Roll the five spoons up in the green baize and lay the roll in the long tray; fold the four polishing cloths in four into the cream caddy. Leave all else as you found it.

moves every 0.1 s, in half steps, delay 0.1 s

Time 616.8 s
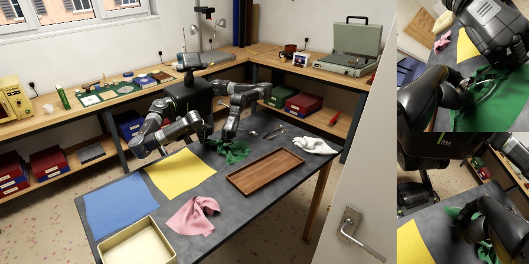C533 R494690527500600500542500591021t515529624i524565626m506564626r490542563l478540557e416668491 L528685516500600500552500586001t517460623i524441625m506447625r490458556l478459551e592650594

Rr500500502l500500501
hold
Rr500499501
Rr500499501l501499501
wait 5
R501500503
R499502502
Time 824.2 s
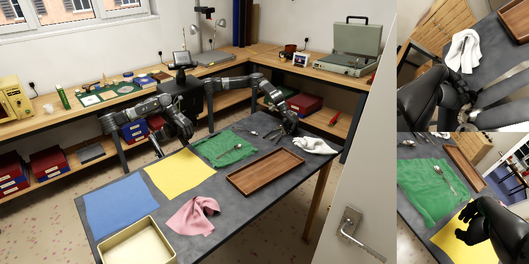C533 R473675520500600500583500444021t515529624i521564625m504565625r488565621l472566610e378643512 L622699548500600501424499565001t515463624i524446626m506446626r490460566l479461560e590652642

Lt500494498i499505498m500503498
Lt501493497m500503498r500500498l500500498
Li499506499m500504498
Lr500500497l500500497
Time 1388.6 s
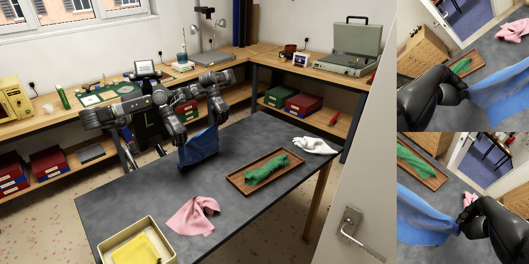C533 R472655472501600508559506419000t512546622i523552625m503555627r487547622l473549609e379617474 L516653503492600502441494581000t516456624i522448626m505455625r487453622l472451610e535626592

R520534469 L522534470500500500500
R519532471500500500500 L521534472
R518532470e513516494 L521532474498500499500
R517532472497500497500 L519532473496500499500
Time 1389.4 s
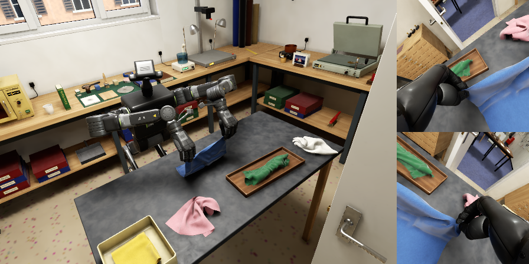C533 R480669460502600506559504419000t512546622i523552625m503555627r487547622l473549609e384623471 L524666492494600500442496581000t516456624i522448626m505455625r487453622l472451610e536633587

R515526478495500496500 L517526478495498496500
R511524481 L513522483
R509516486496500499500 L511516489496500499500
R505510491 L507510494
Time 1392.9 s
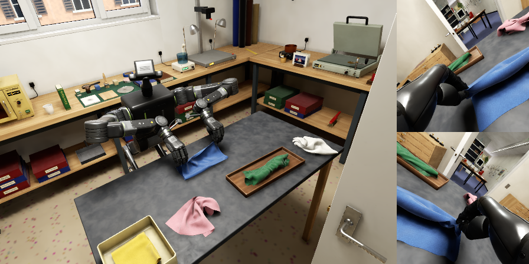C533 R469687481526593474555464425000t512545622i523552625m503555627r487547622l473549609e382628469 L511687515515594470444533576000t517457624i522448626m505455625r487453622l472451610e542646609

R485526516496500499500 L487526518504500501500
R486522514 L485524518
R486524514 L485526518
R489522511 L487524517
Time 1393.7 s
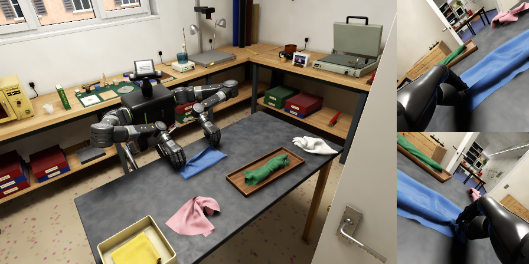C533 R466696486526592472555462425000t512545622i523552625m503555627r487547622l473549609e385633467 L507696521514595472444531577000t517457624i522448626m505455625r487453622l472451610e542650609

hold
hold
R497498501499500497500t507524488i497485493m502490494r500501500l499501500 Lt503471484i497520491m500505496r500498500l500499500
Rt505507496i498497497m502499497r499509501l499506500 Lt500488494i499506497m499494499r500492500l499491501
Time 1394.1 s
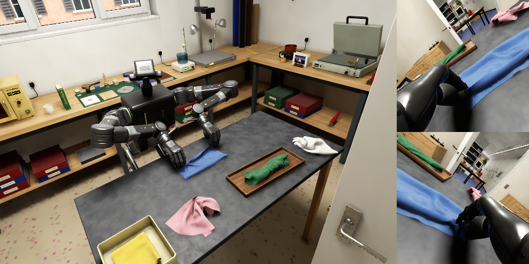C533 R466696486527592472554462425000t512545622i523552625m503555627r487547622l473549609e385633467 L506697521514595472444531577000t517457624i522448626m505455625r487453622l472451610e543650609

Rt503488501i498510500m501509498r500516500l499514501 Lt499509499i499491499m499482500r499484500l499484501
R498498499t502480503i496516501m501511499r500518500l499518501 Lt499517500i499486499m499477502r500482500l500482500
Rt503477503i498516500m500511499l500513500 Lt499520501i498484499m500480502l501489499
Rt501487502i498510501m500506501r500507500l500508499 L497498501t499514502i499490500m500491501r501493500l501494499
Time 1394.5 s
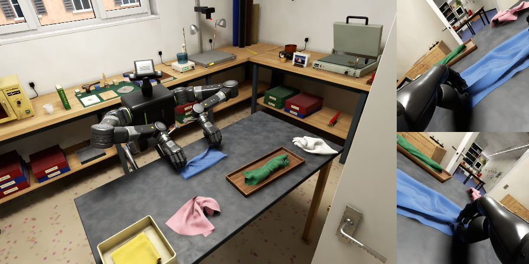C533 R466696486527592472554461426015t515533624i522562625m504564625r487564622l472564610e385634467 L507697521514595472444531577014t516466623i521438625m504436625r487437622l472435610e543650609

Rt500496500i499503500m500502500l501504499 Lt500505501i500497500m500499500r500497500l501497499
hold
Lt500498500
Rt500501500i500499500 Li500501500
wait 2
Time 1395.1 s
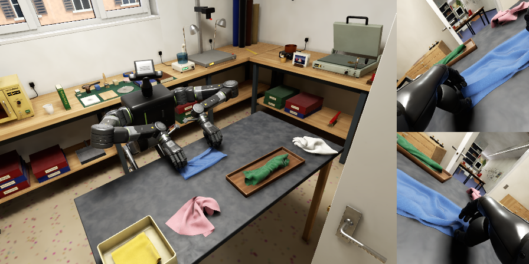C533 R466696486527592472554461426027t515526624i521567625m504568625r487568622l473570609e385634467 L506697521514595472444531577026t515474625i521433625m504433625r487432622l473430609e543650609

R497498501 L497498501501500503500
R497496503502500501500 L499496502
R494496504 L499494504503500503500
R491492507503500503500 L497492507505500504500
R488490508503500503500 L497490507507500505500
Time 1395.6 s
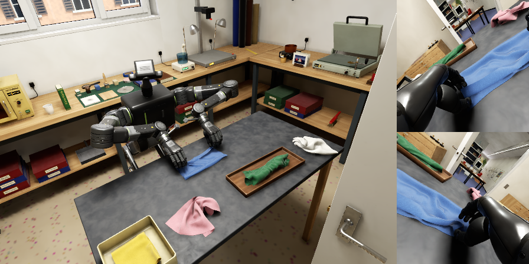C533 R466696486527592472554462425026t515526624i521567625m504568625r487568622l473570609e385634467 L506697522513595473444529577026t515474625i521433625m504433625r487432622l473430609e543650610

R488486510505500504500e492482503 L496488509509500505500
R486486510507500505500 L496486509511500506500
R486480510509500505500 L498480512512500507500
R486476510512500509500 L498474512512500509500
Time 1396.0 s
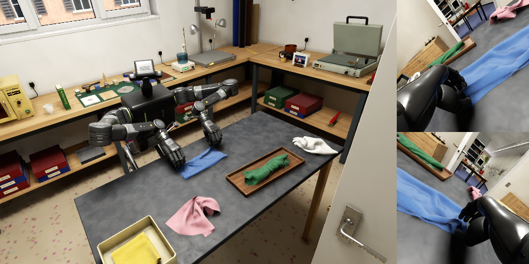C533 R463694488524594476555466424026t515526624i521567625m504568625r487568622l473570609e382630468 L506695524508598480443522579026t515474625i521433625m504433625r487432622l473430609e542647611

R484470509515502512500 L498468510512500509500
R485464507517504513500 L501464509512502509500
R487458506517506511500 L505458504512506509500e496472516
R490452503517508511500 L510454502510510508500
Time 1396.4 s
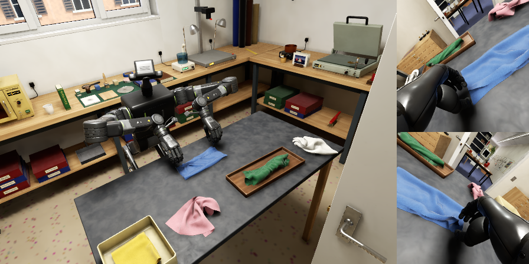C533 R460688490517598485556478420026t515526624i521567625m504568625r487568622l473570609e378626469 L506689526502599487442512581026t515474625i521433625m504433625r487432622l473430609e542643614

R493448502518512513500e489468513 L511448498511512506500
R494448500518512513500e491468514 L512448496509514505500
R495452502517512511500e495472513 L512452496509514505500
R496462500514510508500 L510462497507510505500
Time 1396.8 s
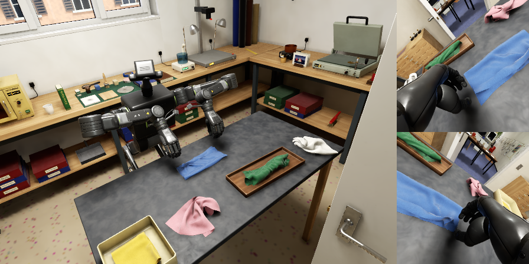C533 R459680491509600495552491415026t515526624i521567625m504568625r487568622l473570609e376621471 L508680526498600494448504585026t515474625i521433625m504433625r487432622l473430609e541640616

R496472500509508505500 L506472496506506502500
R496484500505504504500 L503484499502504501500
hold
hold
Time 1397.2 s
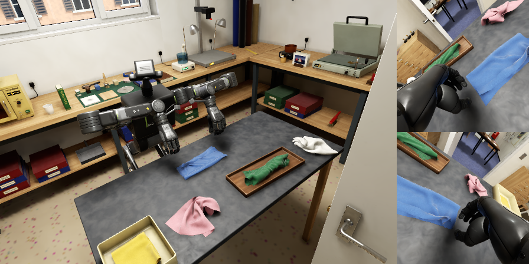C533 R458674491504600502547500412026t515526624i521567625m504568625r487568622l473570609e375619472 L510675525495600498453500588026t515474625i521433625m504433625r487432622l473430609e540638616

L497498501500500500500
hold
R498500499t500497500i500503500m500503500r500503500l500503500 L498498499t500499500i500501500m500501500r500501500l500501500
R502502494t500495500i500505500m500505500r500505500l500505500 L500500494
R506506485502498501500 L505504487502496501500
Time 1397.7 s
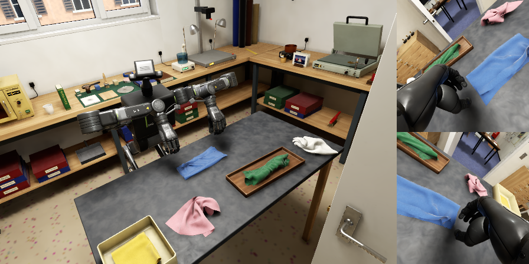C533 R458674491504600502547500412027t515526624i521568625m504568625r487569622l473571609e375619472 L510675525495600497453500588026t515473625i521433625m504433625r487432622l473430609e540638616

R512510473502494501500 L512510475504492501500
R519516460504490501500 L519516462506490502500
R527522450503488503500 L523522451508488501500
R530526443503486503500 L527526446510488502500
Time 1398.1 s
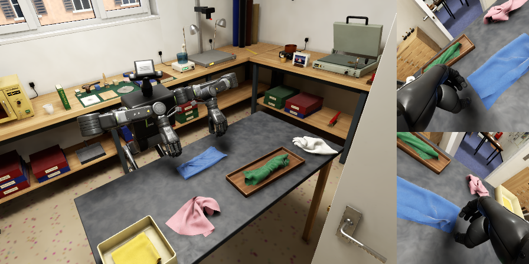C533 R461676486503600504550502414036t515522624i521572625m504573625r487573622l473575609e375622471 L512677521494600499449497586024t515473625i521434625m504433625r487433622l473431609e541638612

R529526445503488503500e506526489 L526528448507488503500
R525528450503490503500e505522491 L524528453506490502500
R522530459503494503500 L519530460506494502500e497504463
R519532467 L517532466506496502500
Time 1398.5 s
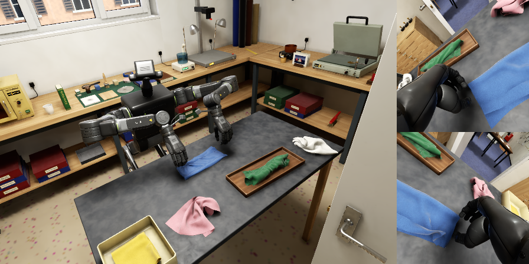C533 R467683474499600507558506419036t515521624i521572625m504573625r487573622l473575609e377628468 L518684509492600505442491581024t515473625i521434625m504433625r487433622l473431609e540639599

R517534472502498501500 L516532470503498503500
R514536475 L514536475503498503500
R510534480502500501500 L511532481
R508528486 L506528485502500501500
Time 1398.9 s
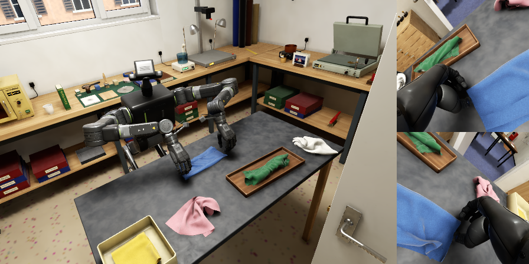C533 R471690468498600509559508419036t515521624i521572625m504573625r487573622l473575609e379632467 L521691504489599509441487580024t515473625i521434625m504433625r487433622l473431609e540642594

R503526493 L503524493
R501524498500500500500 L501524498
R497522501 L498520499
R497516501 L497516501
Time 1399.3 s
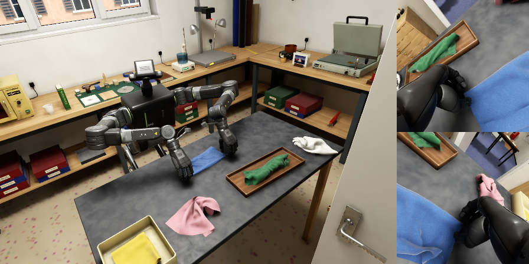C533 R472695467498600509558509419036t515521624i521572625m504573625r487573622l473575609e380635466 L522695502489599509442486580024t515473625i521434625m504433625r487433622l473431609e540643593

R497512501 L497512501
R497508501 L499506502
L499502502
hold
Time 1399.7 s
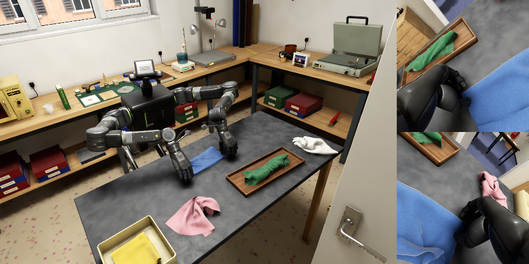C533 R471698467497600509558509419036t515521624i521572625m504573625r487573622l473575609e381636466 L522698502489599509442486580024t515473625i521434625m504433625r487433622l473431609e540645592

hold
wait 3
R502496501
hold
R499498502
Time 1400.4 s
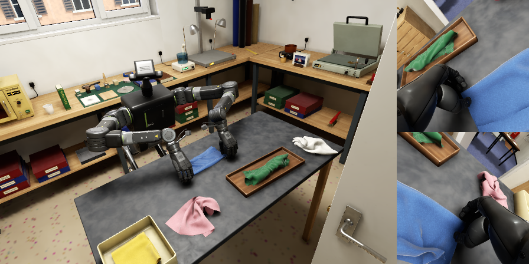C533 R472698467497600509558509419036t515521624i521572625m504573625r487573622l473575609e381636466 L522699502489599509442486580024t515473625i521434625m504433625r487433622l473431609e540645593

hold
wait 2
R499500502 L497500501498500499500
R499502502499500497500 L496502500496500499500
R499502502 L496502500497500497500
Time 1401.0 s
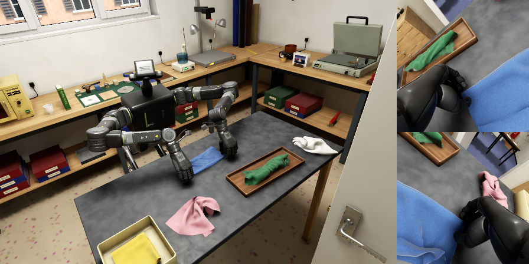C533 R472699467498600509558509419036t515521624i521572625m504573625r487573622l473575609e381637466 L522699502489599508442487580024t515473625i521434625m504433625r487433622l473431609e540645593

R499502502496500499500 L496502500497500497500
hold
hold
hold
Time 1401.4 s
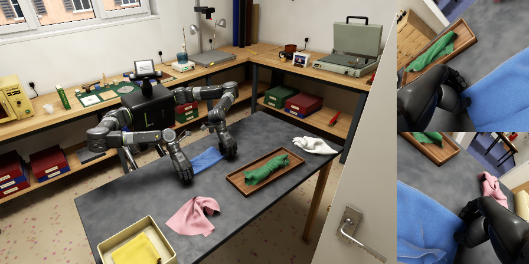C533 R472699467498600508558507419036t515521624i521572625m504573625r487573622l473575609e381637466 L522700502491599507441489580024t515473625i521434625m504433625r487433622l473431609e540646593

Rt500503500i500497500m500497500r500496500l500497500 Lt500497500i500503500m500503500r500503500l500502500
Rt500505500i500495500m500495500r500494500l500495500 Lt500494500i500505500m500505500r500505500l500505500
Lm500505500r500505500
Rt500504500i500495500m500495500r500494500l500495500 Lt500494500i500505500m500505500r500505500l500505500
Rt500503500i500495500m500495500r500494500l500495500 Lt500495500i500505500m500505500r500505500l500505500
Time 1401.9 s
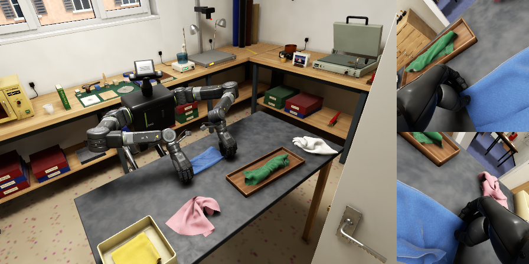C533 R472699467498600508558507419027t515526624i521568625m504568625r487568622l473571609e381637466 L522700502491599507441489580014t515467625i521438625m504438625r487438622l473435609e540646593

Rt500503500i500495500m500495500r500494500l500495500 Lt500495500i500505500m500505500r500505500
Rt500504500i500495500m500495500r500494500l500495500 Lt500495500i500505500m500505500r500506500l500505500
Ri500495500m500495500r500494500l500495500 L497500501t500495500i500505500m500506500r500506500l500505500
R497500501t500504500i500495500m500495500r500494500l500495500 L497502501t500494500i500506500m500506500r500506500l500505500
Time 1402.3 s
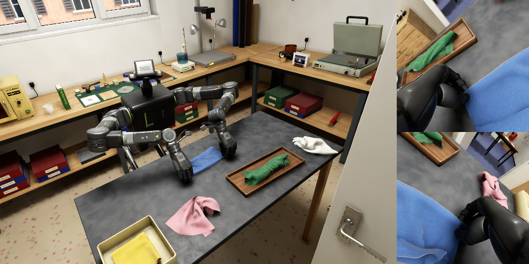C533 R472699467498600508558507419018t515529624i521562625m504562625r487560622l473564609e381637466 L522700502491599507441489580003t515462625i521444626m504444626r487444622l472441609e540646593

R497502501t500504500i500495500m500495500r500494500l500495500 Lt500493500i500506500m500506500r500506500l500505500
Rt500504500i500494500m500495500r500494500l500495500 L497502501i500507498m500506499r500506500l500505500
R497502501t499504500i500494500m500495500r500494500l500495500 Lt500491497m500503498l500506500
R499502502t499505500i500494500m500495500r500494499l500495500 L499504502t502474491i499515494m501509496
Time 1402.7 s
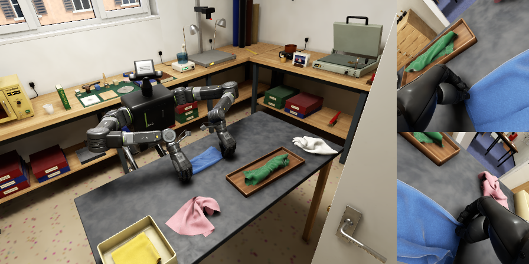C533 R472700467498600507559507419009t516533624i521556626m504556626r487553622l473558609e381637466 L522700502491599506441489580000t515461626i521448626m504449626r487451622l472447609e540646593

R499502502t499506500i500493499m500494500r501495499l500495500 L499502502t504461482i498521491m501512494
R499502502t500506500i500493499m500494500l500495500 Lt504456478i497522489m501513494
Rt500507499i500494498m500494499l500495500 L499502502i496523489
Rt500510497i499494498m500497498l500496500
